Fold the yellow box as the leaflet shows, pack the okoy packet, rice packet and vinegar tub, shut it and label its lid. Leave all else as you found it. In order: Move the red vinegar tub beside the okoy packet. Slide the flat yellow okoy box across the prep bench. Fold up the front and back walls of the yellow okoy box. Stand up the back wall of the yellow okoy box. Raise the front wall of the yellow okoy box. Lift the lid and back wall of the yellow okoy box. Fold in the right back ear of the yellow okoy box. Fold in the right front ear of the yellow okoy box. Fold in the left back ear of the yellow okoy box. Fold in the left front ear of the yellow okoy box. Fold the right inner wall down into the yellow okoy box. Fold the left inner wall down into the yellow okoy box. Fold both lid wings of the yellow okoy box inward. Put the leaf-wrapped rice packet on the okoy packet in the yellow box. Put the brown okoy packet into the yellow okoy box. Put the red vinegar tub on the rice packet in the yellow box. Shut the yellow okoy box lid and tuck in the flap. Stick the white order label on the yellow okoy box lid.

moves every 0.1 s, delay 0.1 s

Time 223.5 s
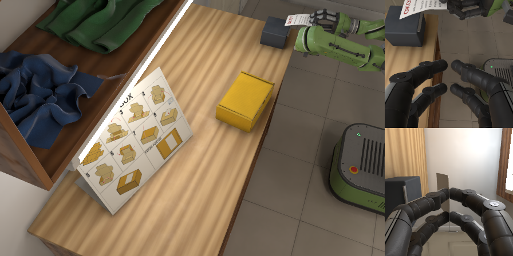C553 R627742562403500524500400500000t518495646i518506646m482506646r482495646e762760560 L613739517526571566593500463004t518510647i518490646m482491647r482510646e671713472

B510548499
B511552499
B513557499
B513561499
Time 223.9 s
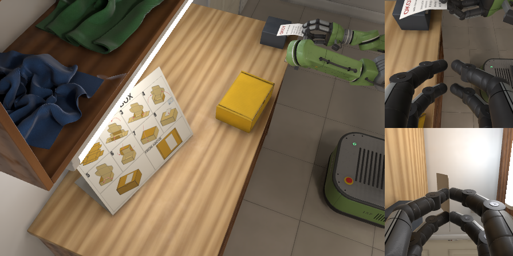C553 R615742544403500524500400500000t518495646i518506646m482506646r482495646e750760542 L600739499526571566593500462004t518510647i518490646m482491647r482510646e658713454

B514564499
B514565499
B515567499
B514568499
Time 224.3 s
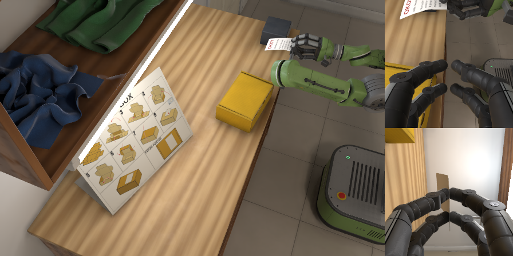C553 R599742521403500525500400500000t518495646i518506646m482506646r482495646e734760519 L584739476527571566593500462004t518510647i518490646m482491647r482510646e643713431

B514568499
B514567499
B515565499
B514563499
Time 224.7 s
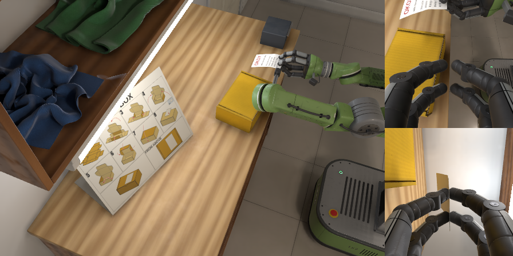C553 R583742497403500525500400500000t518495646i518506646m482506646r482495646e718760495 L568739453527571566592500462004t518510647i518490646m482491647r482510646e626713408

B513560499
B512557499
B511552499
B510547499
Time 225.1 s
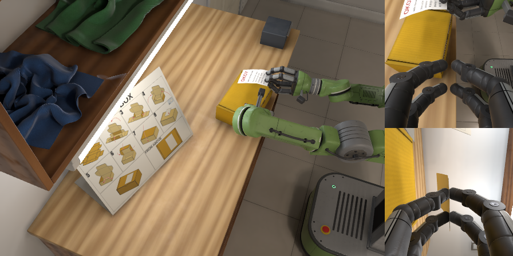C553 R569742477403500525499400500000t518495646i518506646m482506646r482495646e704760475 L554739433527571565592500462004t518510647i518490646m482491647r482510646e613713388

B509542499
B508536499
B506530499
B505523500
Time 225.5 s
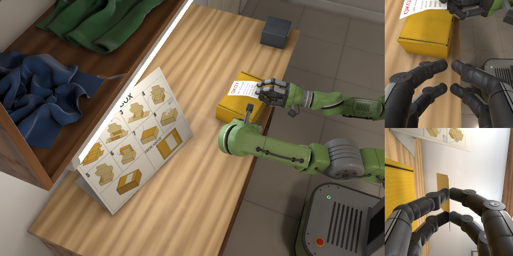C553 R561742464403500526499400500000t518495646i518506646m482506646r482495646e696760462 L545739420527571565592500461004t518510647i518490646m482491647r482510646e603713375

B504516500
B502509500
hold
hold
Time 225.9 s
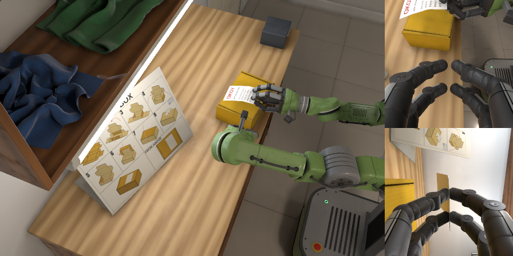C553 R558742461403500526499400500000t518495646i518506646m482506646r482495646e693760458 L542739416527571565592500461004t518510647i518490646m482491647r482510646e601713371

hold
hold
hold
R505501520498504496500e499499500 L499502521500502500500e495501510
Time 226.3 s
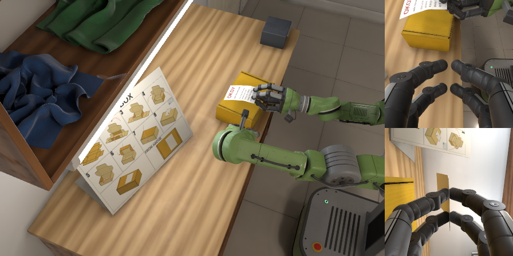C553 R558742461403500526500400500000t518495646i518506646m482506646r482495646e693760458 L543739417527571565592500461004t518510647i518490646m482491647r482510646e601713371

R511502541496507492500e505493502 L499505543500503500500
R514503552494509490500e504494502 L499506555500504500500e489501526
R514503550494509490500 L499506555500503501500
R509502531497506493500 L498507554500503501500
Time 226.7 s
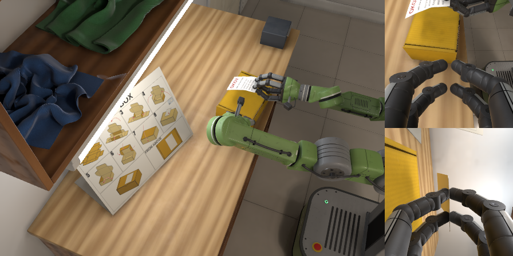C553 R563744480408515536487401508000t518495646i518506646m482506646r482495646e695758459 L542742436531571564590499456004t518510647i518490646m482491647r482510646e596713381

R504499511 L498506553500503501500
L498506552500503501500
L498506552501503501500
L498506553501503501500
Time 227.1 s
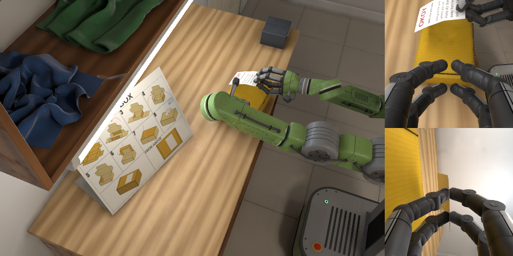C553 R564744483409517537485402508000t518495646i518506646m482506646r482495646e694758459 L541745458535570562587499451004t518510647i518490646m482490647r482510646e591710393

L498505550500503501500
L499503532
L500500512
hold
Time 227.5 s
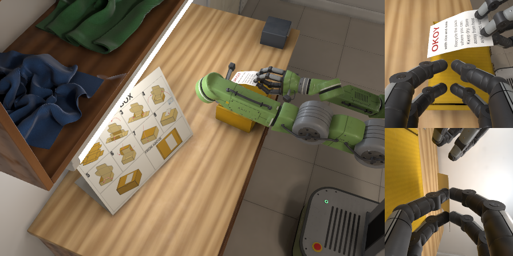C553 R564744483409517538485402509000t518495646i518506646m482506646r482495646e694758459 L540747472537571560586499449004t518510647i518490646m482490647r482510646e587703401

hold
L502499499
hold
R501505501498500498500
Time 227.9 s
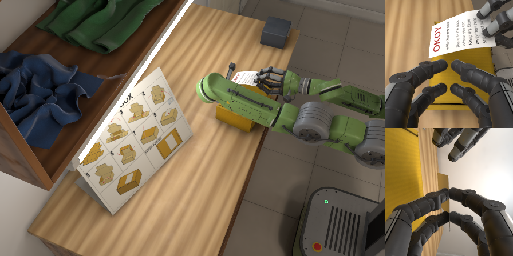C553 R564744483409517538485402508000t518495646i518506646m482506646r482495646e694758459 L540747472536571561586500449004t518510647i518490646m482490647r482510646e587704401

R503513502496500495500
R504518501495500493500 L507502511
R505517499496500493500 L517506531
R506514498496500493500 L523511543
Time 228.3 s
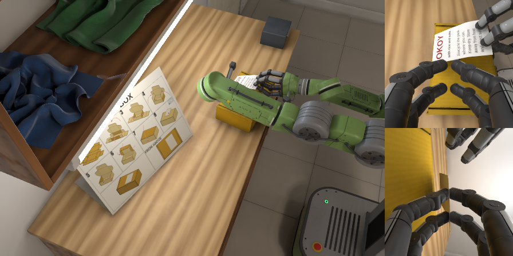C553 R565751483411527536477404514000t518495646i518506646m482506646r482495646e695757459 L542748477536571561586500449004t518510647i518490646m482490647r482510646e589704404

R506512497496500494500e501495500 L523513541e509510521
R505510497496500494500 L519515532e507510516
R504510497496500493500 L514516522501499501500e505506512
R503507498497500494500 L508515513
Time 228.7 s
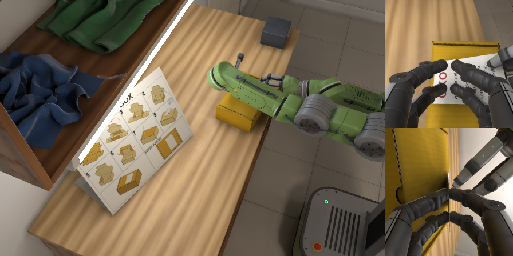C553 R567756482414537535468407520000t518495646i518506646m482506646r482495646e695755459 L550754492536571561586500449004t518510647i518490646m482490647r482510646e592707411

R502504498 L505514504
L502513500
L501512499
Rt500506498i500492497m500491496r500509496 L502512498
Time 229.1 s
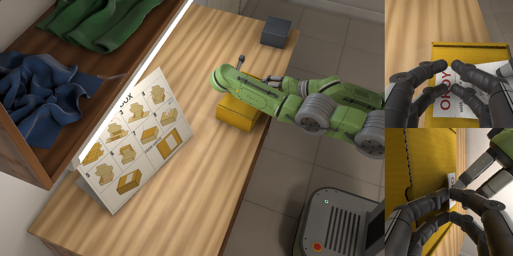C553 R567758482415540534465409521000t518495646i518506646m482506646r482495646e694755459 L550758494535570562586501449004t518510647i518490646m482493646r482511646e592707412

Rt500501500i500499500m500499500r500501500 L503512497m500497501
Rt500499500i500501500m500501500r500499500 Lm500496501
Rt500499499i500502499m500502499r500498499 Lm500496502r500499501
Rt500498499i500502499m500502499r500498499 Lr500499501
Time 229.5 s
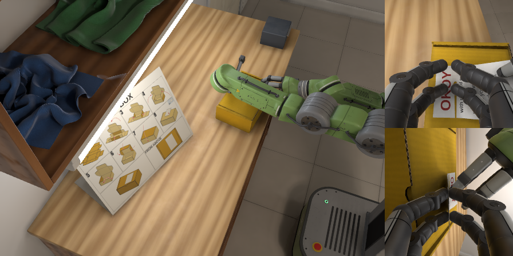C553 R567757482415540534465408521000t518493646i518507646m482507646r482493647e694755459 L551758494535570562586502450004t518510647i518490646m482492645r482511646e592707413

Rt500498499i500503500m500503500r500498499 Lm500496502
R500499500t500491500i500509501m500509501r500491500 Lm500495502
Rt500486500i500512501m500512501r500486500 Lm500495503
Rt500486500r500485500 Lr500499502
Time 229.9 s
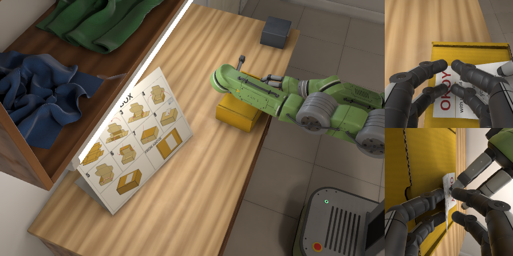C553 R567757482415540534466408521016t518483646i518515646m482515646r482486646e694755459 L551758494535570562586501450004t518510647i518490646m482492645r482510646e592707413

Rt501490500r500486500 Lm500494503
Rt501494500r500487500
Ri500498500m500498500r500494501
Rt500506498i500491497m500490497r500506498 Lm500493503
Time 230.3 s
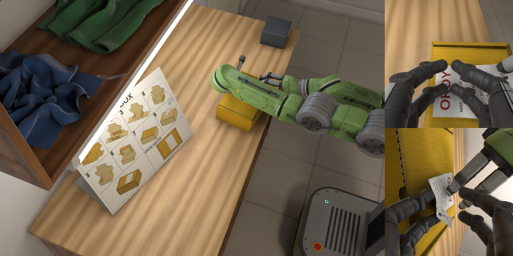C553 R567756482415539534466408520030t518474646i518520647m482520647r482482645e693754459 L551758494535570562586501450004t518510647i518490646m482491646r482510647e592707412

Rt500513497i500484494m500483494r500514496
Rt500515496i500482493m500482492r500517493
Rt500508498i500490496m500490496r500510496
Ri500497500m500497500r500506498 Lm500492503
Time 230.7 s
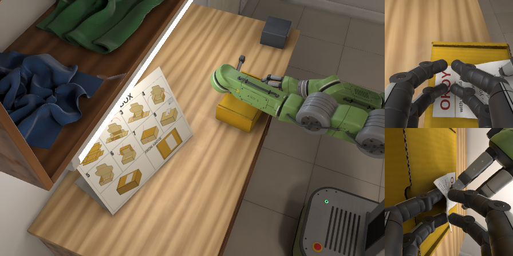C553 R567757482415540534465409521001t518487643i518504641m482505641r482492643e694755459 L551758494535570562586501450004t518510647i518490646m482491646r482510647e592707412

R501497499t500500501i500503503m500501502r500502500
Rt500498501i500505503m500502502r500500501 Lr500500501
R500497499t500497502i500505503m500503502r500498501
R500497499t500499501r500499501 Lm500491503
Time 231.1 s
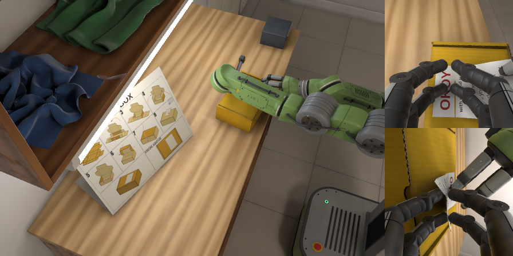C553 R567757482415540534465408521008t518485645i518509644m482507644r482491645e694755459 L551758494535570562586501450004t518510647i518490646m482491646r482510647e592707412

R500496500t500500501m500503502r500499501
R500497500i500502501r500499500 Lr500501501
R500497500t501500500m500502501r500499500 Lm500491503
R501498499t500499500i500502501 Lm500490503
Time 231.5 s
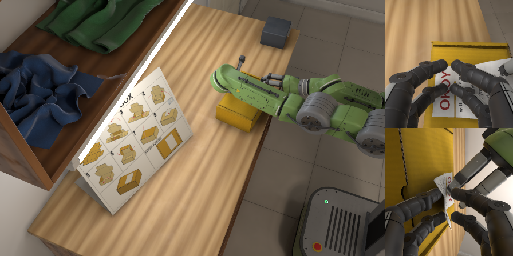C553 R567756482415540534465408521011t518483646i518511645m482510646r482488646e694754459 L551758494535570562586501450004t518510647i518490646m482491646r482510646e592707412

R503498497m500502501 Lm500490504
R506499496
R507498495i500501500r500501499 L502512498
R509498494m500501500 Lm500489504
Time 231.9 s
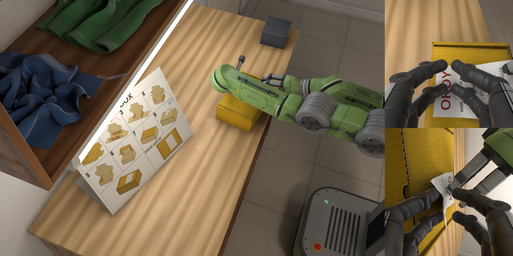C553 R568756481415540535465408520016t518480647i518512646m482512646r482484648e695754459 L550758494535570562586501450004t518510647i518490646m482491646r482511647e592706413

R510497493
R511497494t501499499i500503500m500503500r500502498 Lm500489504
R511498495t500497500i500508501m500508500r500498497 Lm500488504
R507499496m500508500 Lr500499501
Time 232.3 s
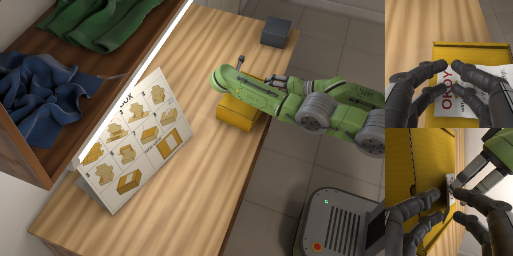C553 R572755479415539534466408520019t518481646i518515646m482515646r482484646e699754459 L550758494535570562586502450004t518510647i518490646m482489647r482510647e592707413

Ri500506500r500495500
Ri500503500
R499501501
Lm500491503r500501500
